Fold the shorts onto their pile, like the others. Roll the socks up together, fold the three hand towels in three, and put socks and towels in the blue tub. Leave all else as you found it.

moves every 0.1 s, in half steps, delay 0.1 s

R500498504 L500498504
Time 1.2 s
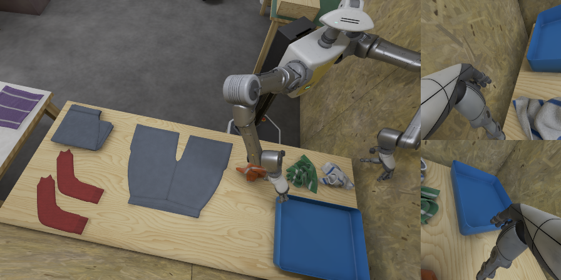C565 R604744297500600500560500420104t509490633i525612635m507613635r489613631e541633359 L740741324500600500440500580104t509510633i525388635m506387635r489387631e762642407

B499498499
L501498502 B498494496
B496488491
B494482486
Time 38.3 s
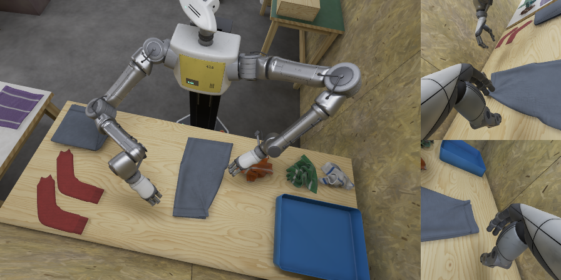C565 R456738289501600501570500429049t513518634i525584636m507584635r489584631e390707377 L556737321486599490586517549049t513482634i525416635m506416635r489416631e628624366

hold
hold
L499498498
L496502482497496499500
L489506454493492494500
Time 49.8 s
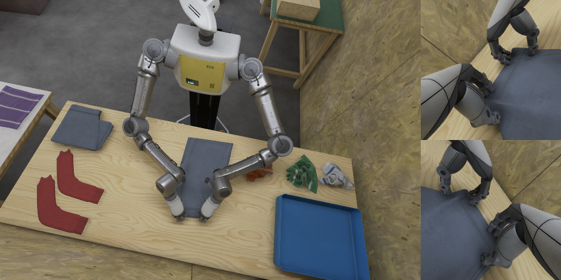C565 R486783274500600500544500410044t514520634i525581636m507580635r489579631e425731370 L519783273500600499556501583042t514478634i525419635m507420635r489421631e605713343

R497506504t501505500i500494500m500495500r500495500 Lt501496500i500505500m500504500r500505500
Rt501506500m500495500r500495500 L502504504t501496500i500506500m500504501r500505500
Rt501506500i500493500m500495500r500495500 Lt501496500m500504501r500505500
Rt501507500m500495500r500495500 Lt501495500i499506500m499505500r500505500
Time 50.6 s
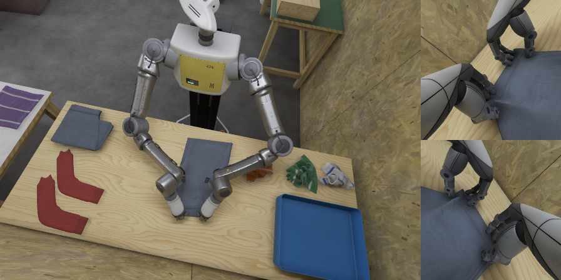C565 R486783274500600499544499410030t515527635i526576636m507569636r489566631e425731370 L518782273500600499556501583026t515469635i525426637m507428636r489433631e605713343

Rm500494500r500495500 Lt501495500m500507499r500505500
R496506502t500501499m500493499r500495500 Lt501495500m500507499r500505500
Ri500499500m500493499r500494500 Lt501495500m500506500r500506500
Rt501512498i499495499m499495498r500503500 Lt501494500m500502500r500506500
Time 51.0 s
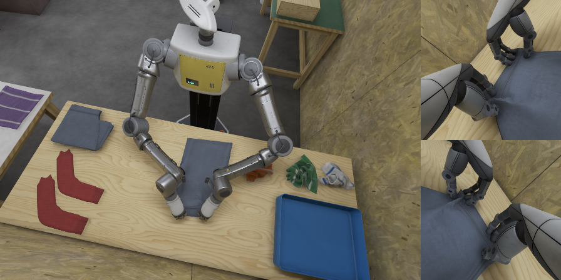C565 R486783274500600499544499410026t515528634i525575635m507564637r489560632e425731370 L518782273500600499556501583017t516464635i525428636m507433636r489439632e605713343

Rt503530491i498486496m499492495 Lt501494499r500506500
R495506504t505543481i497477492m499487493 Lt501494500r500506500
Rt505539479i498477491m499486493r500501500 Lt501494500r500506499
Rt503527485i499483494r500498500 Lt501495500
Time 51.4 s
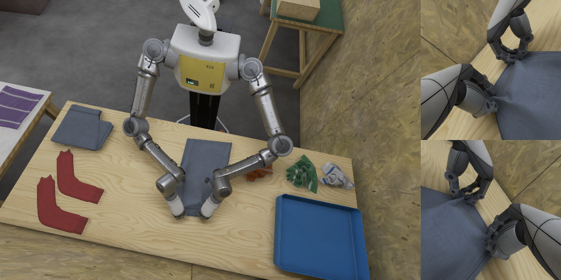C565 R486783274500600499544499410000t519549629i523565633m507561634r489564632e425731370 L518782273500600499556501583013t517459635i525428636m507433636r489446632e605712343

R496506502t502525486 Lt501493499
Rt502525485i498482493m500486494r500498500 Lt501493499m499502499r500496500
Rt503526485i498481493m500485494r500497500 Lt502480492i499511497m499507497r500489500
Rt503527485 Lt504466482i498520493m499513494
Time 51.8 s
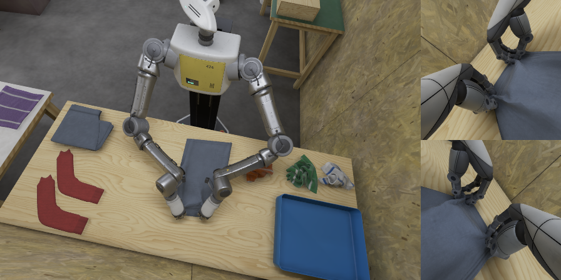C565 R486783274500600499544499410000t519551629i525565633m507561635r489562632e425731370 L518783273500600499556500583005t518452635i525429635m506433636r489444631e605712343

Rt503527484i497480492m499484493r500497500 Lt506458473i497526489m499516493
Rt503528484 Lt505462475i497525490r500498500
Rt503528483i497480491m499483493r500498500 Lt505462475
R497506504t503528483m498483493 Lt505463476
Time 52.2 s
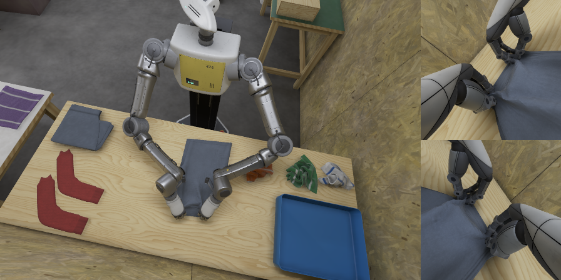C565 R486783274500600499544499410000t519551629i525565634m508561635r489559632e425731370 L518783273500600500556500583000t519448632i523431635m505434635r489438631e605713343

Rt503528483i497479491 Lt505463476
Rt503529483r500498499 Lt505463476
Rt503529483m498482491 Lt505463476
Rt503529483 Lt505463476
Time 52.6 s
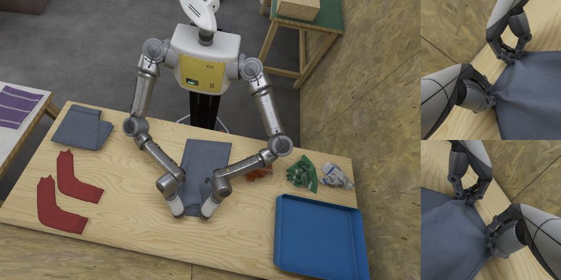C565 R486783274500600499544499410000t519551629i526564634m507560636r489557631e425731370 L519783273500600500556500583000t519448632i524431635m505434635r489438631e605713343

Rt503529483i495479491m498482491r500499500 Lt505463476
Rt503529482r500499500 Lt505463476
Rt503529482i496478490 Lt505463476
Rt503530482 Lt505463476
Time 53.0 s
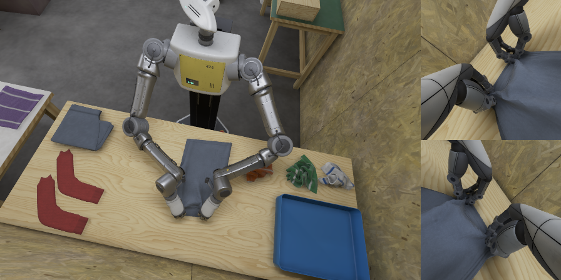C565 R486783274500600499544499410000t519552629i525565635m509560637r489556631e425731370 L519783273500600500556500583000t519448632i524431635m505434635r489438631e605713343

Rt503530482 Lt505463476
Rt503530482i494479491m496481491r500499500 Lt505463476
Rt503530482 Lt505463476
Rt503530482 Lt505463476
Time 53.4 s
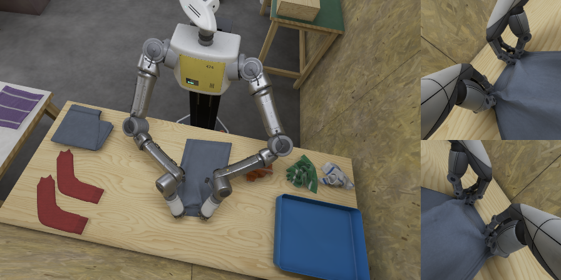C565 R486783274500600499544499410000t519552630i530562634m507560637r489556631e425731370 L519783273500600500556500583000t519448632i524431635m505434635r489438631e605713343

Rt503530482m499481490r500499500 Lt505463476
Rt503530482r500499500 L501506502t505463476
Rt503530482 Lt505463476
R497506504t503530482r500499500 Lt505463476
Rt503530481m499481490 Lt505463476
Rt503530481r500498500 Lt505463476
Rt503530481i490479491m499480490 Lt505463476
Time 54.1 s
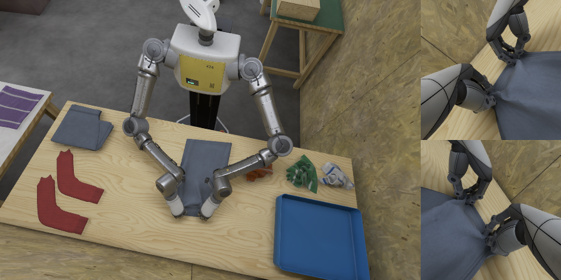C565 R486783274500600499544499410000t519553630i531562634m506559637r489555632e425731370 L518783273500600500556500583000t519448632i524431635m505434635r489438631e605713343

Rt503530482 Lt505463476
Rt503529482i492478490 Lt505463476
Rt503529481i499472487 Lt505463476
Rt503530481 Lt505463476
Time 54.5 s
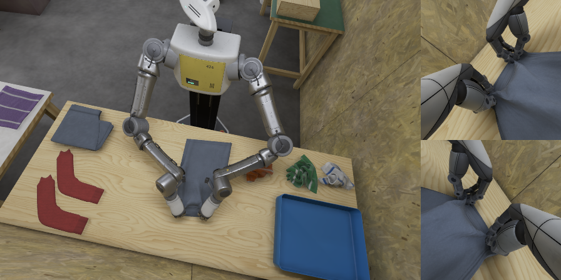C565 R486783274500600499544499410000t519554630i517567636m506557637r489553632e425731370 L518783273500600499556500583000t519448632i524431635m505434635r489438631e605713343

Rt503530481 Lt505463476
Rt503530481 Lt505463476
R497500504t503529481 L504500503499500498500t505463476
R498488510500502500500t503529481 L503486505497502499500t505463476
R500472513497504499500t503529481 L502470510497504499500t505463476
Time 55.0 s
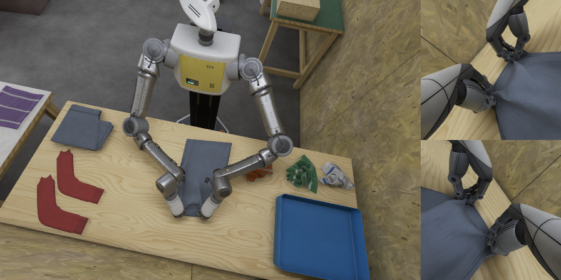C565 R486782274500600499544500410000t519554630i520567636m506557637r489553632e425731370 L519783273500600499556501583000t519448632i524431635m505434635r489438631e605713343

R502452519494506501500t503530481 L503450512496504500500t505463476
R503438525492506502500t503530481 L502436514494506501500t505463476
R503434525494506501500t503529481 L501432515492506502500t505464476
R502434523494506501500t503529481 L502434514492506502500t505464476
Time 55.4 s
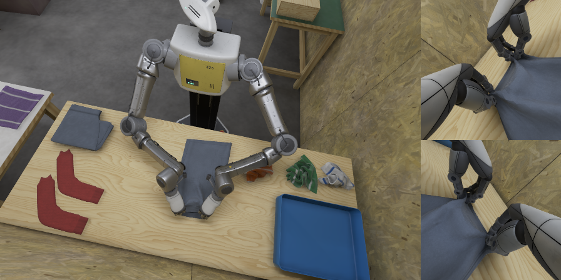C565 R486774277499600495541496409000t519554630i520567636m506557637r489553632e421732372 L519774275500600496559504581000t519448632i523430635m505435635r489438631e609709344

R502436523494506501500t503529481 L502438514494506501500t505464476
R502438523494506501500t503530481 L501438513494506501500t505464476e515462495
R504438522494506501500t503530481 L501436513494506501500t505464476
R503442521494506501500t503529481 L501440513494506501500t505464476
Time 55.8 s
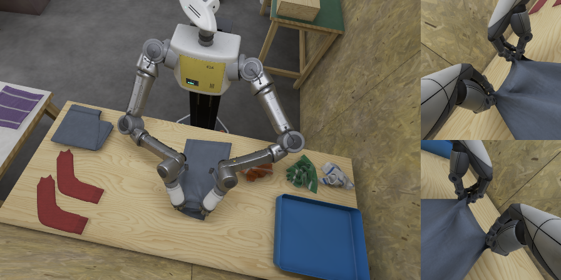C565 R487760282498600491537492407000t519554630i520567636m506557637r489553631e418731373 L520761277499599490562509578000t519447632i523430635m505435635r489438631e614702344

R501454517496504502500t503529481 L501454513496504500500t505464476
R501470511498502501500t503529481 L502470508498502501500t505464476
R501486506t503530481 Lt505464476
R497496504t503530481 L498496501500502500500t505464476
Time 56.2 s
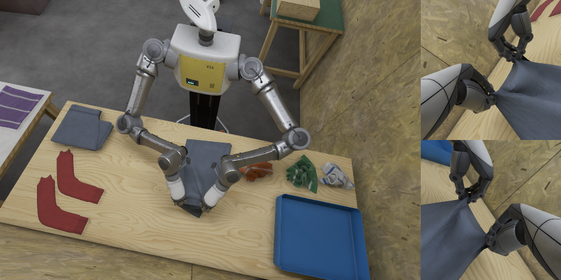C565 R487751285498599487534489407000t519554630i520567636m506557637r489553631e417729372 L520750279498599487564512576000t519447632i523430635m505435635r489438631e618696344

Rt503529481 Lt505464476
Rt503529481 Lt505464476
Rt503529481 Lt505464476
Rt503530481 L499500503t505464476
R497508499t503530481 L496508500t505464476
